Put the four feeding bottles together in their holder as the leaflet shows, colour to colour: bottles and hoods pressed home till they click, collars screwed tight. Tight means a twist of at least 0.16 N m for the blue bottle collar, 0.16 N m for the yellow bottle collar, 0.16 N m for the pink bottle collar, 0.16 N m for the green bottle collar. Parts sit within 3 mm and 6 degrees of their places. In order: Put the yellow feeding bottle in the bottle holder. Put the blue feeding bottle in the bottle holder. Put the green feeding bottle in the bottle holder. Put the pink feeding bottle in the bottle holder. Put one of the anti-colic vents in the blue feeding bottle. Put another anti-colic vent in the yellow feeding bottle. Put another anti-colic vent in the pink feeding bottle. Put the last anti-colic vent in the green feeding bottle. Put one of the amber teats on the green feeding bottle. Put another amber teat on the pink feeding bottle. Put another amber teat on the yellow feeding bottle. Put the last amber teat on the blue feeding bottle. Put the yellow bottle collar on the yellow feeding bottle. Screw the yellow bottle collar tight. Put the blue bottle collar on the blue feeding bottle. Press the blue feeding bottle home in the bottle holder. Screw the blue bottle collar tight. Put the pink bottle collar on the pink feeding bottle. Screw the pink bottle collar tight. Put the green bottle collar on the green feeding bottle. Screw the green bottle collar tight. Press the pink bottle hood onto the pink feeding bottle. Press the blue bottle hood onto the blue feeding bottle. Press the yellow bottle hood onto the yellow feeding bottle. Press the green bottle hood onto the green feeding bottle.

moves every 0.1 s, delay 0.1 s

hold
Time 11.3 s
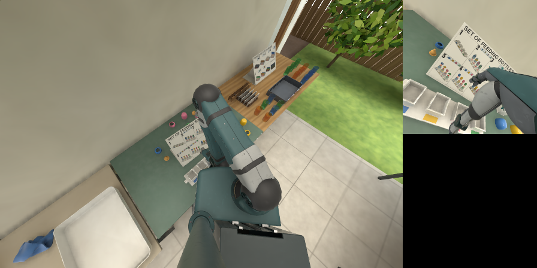C562 R505718318500600499450500587096t515488623i523605624m506606625e502587331

hold
Ri501500500
Ri502500500m501500500
Rm502500500
Rm502500500
hold
Ri501500500
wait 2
B496500503
B487500509
B475500519
B463499528
B452498537
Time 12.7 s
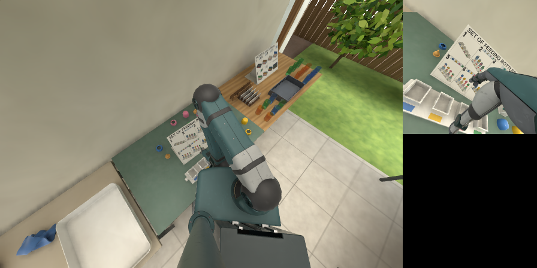C562 R505718317500600499450501587096t515488623i524605624m506606625e501587330

B443498542
B437497545
B435497548
B436497547
R500500500 B438497545
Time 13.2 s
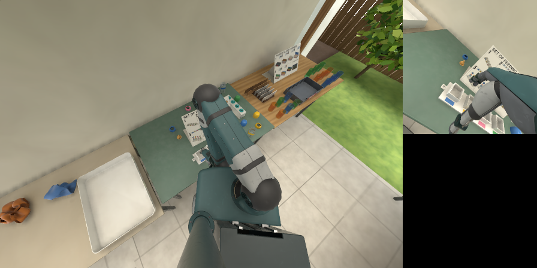C562 R505718318500600499450500587096t515488623i524605624m506606625e502587332

B443498541
B451498535
B461499529
B473499520
B486500510
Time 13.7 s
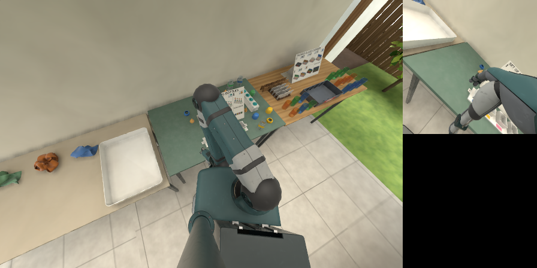C562 R505718318500600500450500587096t515488623i524605624m506606625e502587332

R501501503 B499500507
B511500515
B522500531
R499500501 B532501548
B540502561
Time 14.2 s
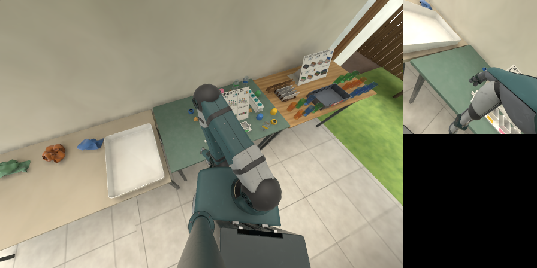C562 R505718318500600500450500587096t515488623i524605624m506606625e501587332

B546503569
B549503572
R499500500 B551503574
B549503572
B546503567
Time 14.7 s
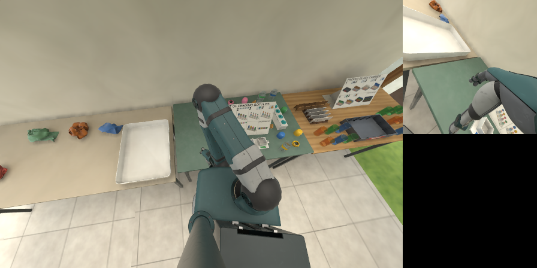C562 R505718318499600499450500587096t515488623i524605624m506606625e501587331

B539502557
B531502544
B521501530
R501499498 B510501514
R501500499
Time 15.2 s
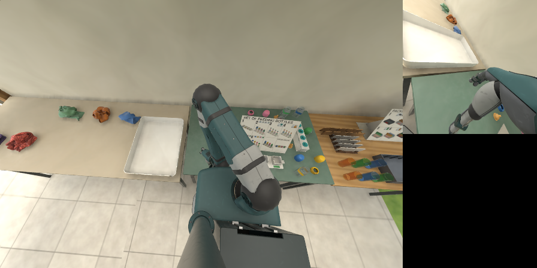C562 R505718318500600499450501587096t515488623i524605624m506606625e501587331

hold
hold
hold
R507499513500506501500t500503501i500496501m500497500 B500500500
R516498526499513501500t500511501i500485501m500488500
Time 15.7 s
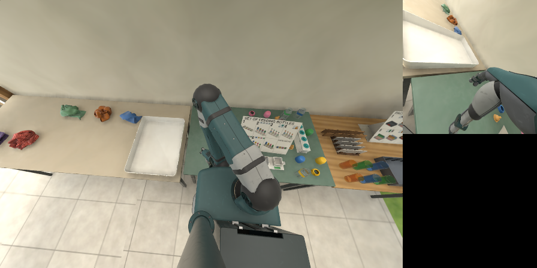C562 R505718318500600499450500587096t515488623i524605624m506606625e501587331

R527497540499519502500t500511501i500486501m500488500
R537496548499523502500t500512500i500489500m500488500
R546495550500525502500t500511500i500490500m500488500
R552495547500525502500t500512500i500496500m500488500
R557495541500524502500t500506500i500496500m500495500
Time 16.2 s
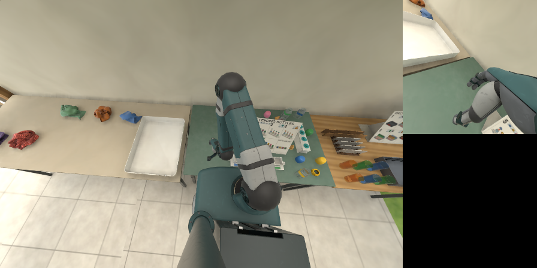C562 R519716338495600499483501599069t515504624i524587626m506590625e524580337

R561495537501524502500t500504500i500497500m500496500
R564496531501523502500t500502500i500498500
R567496526501522502500t500513499i499494500m500493499
R569496521501522502500t500504500i500498500m500498500
R571496516501521502500t500498500m500501500
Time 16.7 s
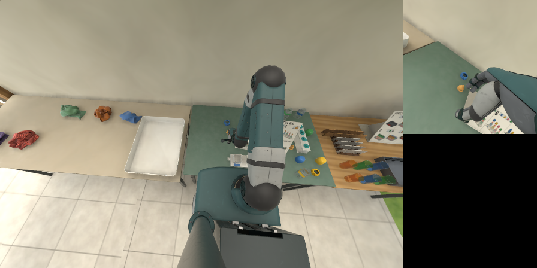C562 R549714357490599502525501597052t515514624i524581626m506580625e552574337

R572497510501520501500
R572498504501520501500i500501500
R572498499502520501500
R572498494502520501500
R571499489501519501500
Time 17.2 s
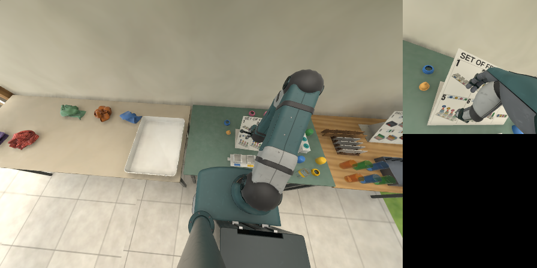C562 R585713363488599508559500581053t515512624i524581626m506581625e575573329

R570499485501518501500
R569500480502518500500
R568500476502518500500
R567501471502518500500
R565501468501517501500
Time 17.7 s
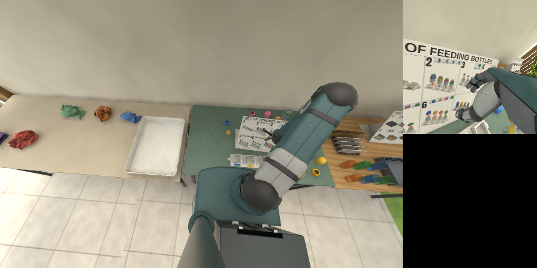C562 R621712356490598515583500556054t515512624i524581626m506581625e594574318

R562503464501517501500
R560504460502517500500
R558505457502516499500
R555506454501516500500
R552508451501516500500
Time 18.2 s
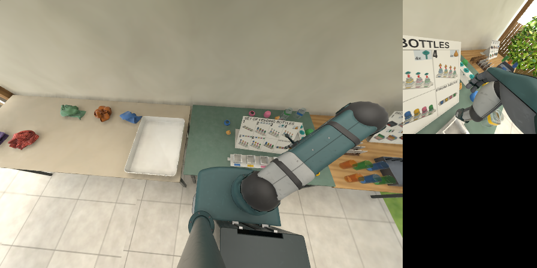C562 R650714340493598520595500531054t515512624i524581626m506581625e609579303

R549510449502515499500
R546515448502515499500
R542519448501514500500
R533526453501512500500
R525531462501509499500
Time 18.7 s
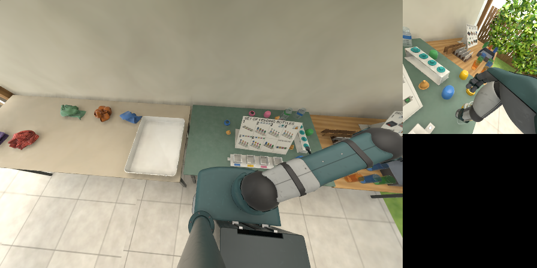C562 R678720313499597525600501501054t515512624i524581626m506581625e620588287

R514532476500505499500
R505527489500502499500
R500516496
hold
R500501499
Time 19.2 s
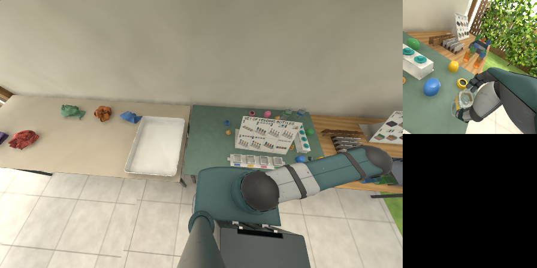C562 R685734303502597525600500492054t515512624i524581626m506581625e625602281

hold
R500498500
R503486499501502500500
R510476496502504500500
R525482489505509499500
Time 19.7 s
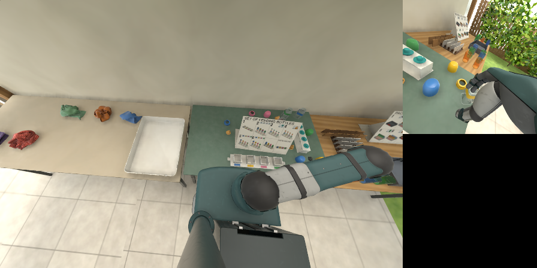C562 R685732303503597526600500491054t515512624i524581626m506581625e624600281

R537497484508513499500
R530513487506510499500
R513522493503505499500
R502517498
hold
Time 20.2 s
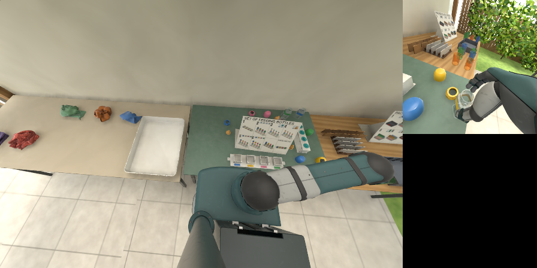C562 R698732298508594534597500476054t515512624i524581626m506581625e626605277

hold
hold
R509491497497498501500
R516484495495496501500
R517495494495496501500
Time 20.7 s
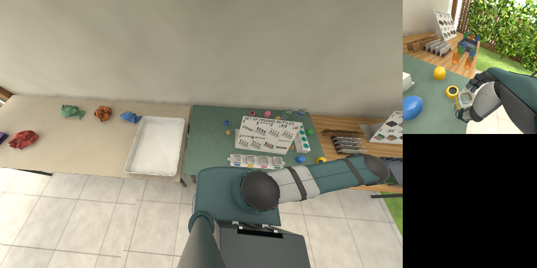C562 R699733297508594533597500476054t515512624i524581626m506581625e626606276

R513511494496496501500
R507513497
R503505499499499500500
hold
hold
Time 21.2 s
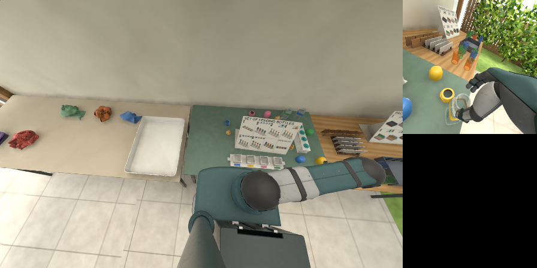C562 R705734295505596527598500481054t515512624i524581626m506581625e626610275

R501507500499498500500
R502514501497496501500
R501516501
R500512500499499500500t500506500i500495500m500495500
R499508500
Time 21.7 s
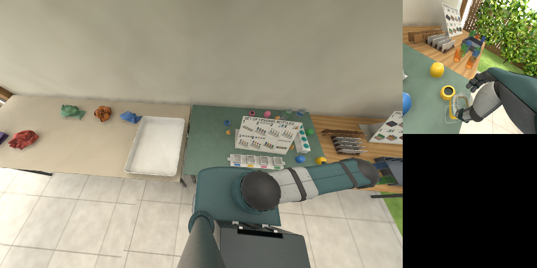C562 R706739295503597524599500485054t515512624i524581626m506581625e626615275

R500503500i500495500m500495500
Rt500504500i500494500m500495500
Rt500504500i500494500m500495500
Rt500504500i500494500m500495500
Rt500499500i500499500m500498500
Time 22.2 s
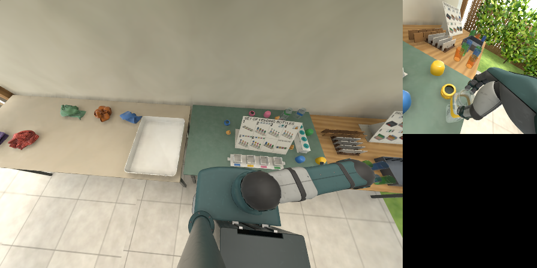C562 R706741295503597524599500485040t515518625i524573626m506573625e626617275

Rt500504499i500497499
R500500500499499500500m500500499
R500501501495494500500t500506499m500499499
R500501502491489501500t500505500
R501500502488484501500
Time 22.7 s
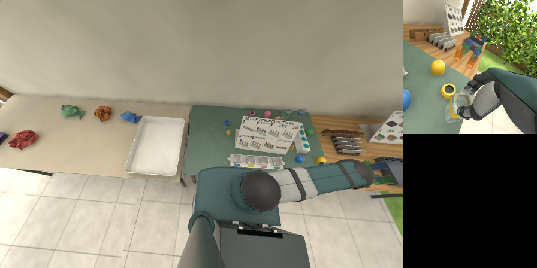C562 R706741295503598522599500489039t515518624i524572626m506573625e626617275

R501501503486482500500
R500502503488483499500
R499501502491488499500t500503500m500499500
R499499501495493499500t500501500i500499500
R500498500t500499500i500501500m500501500
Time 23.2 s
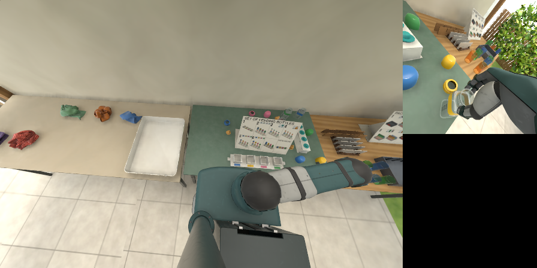C562 R706741296500600501599500517038t515519625i524572625m506573625e626618276

Rt500497500i500503500m500503500
Rt500495500i500505500m500506500
R500499500i500507500
Rt500498500i500505500
hold
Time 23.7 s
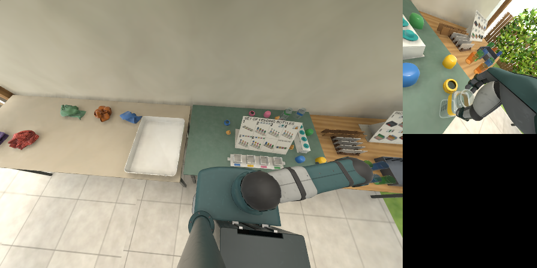C562 R706740295500600500598500519048t515514625i524577626m506578625e626617277

Rt500501500
hold
R500500499502503500500
R500500498503505501500t500506500i499495500m500495500
R500501498
Rt500505500i500495500m500495500
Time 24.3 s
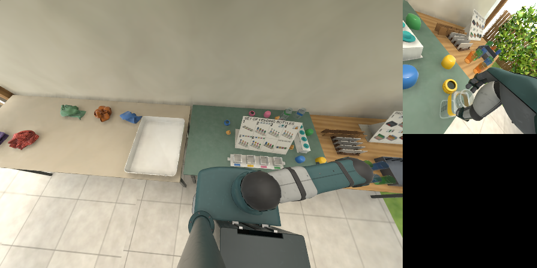C562 R706740295500600502599500515048t515515625i524579626m506578625e626617276

Rt500505500i500495500m500495500
Rt500500499i500495500m500495500
Rt500502499i500499500m501500500
Rt500506499i500499500m500500499
hold
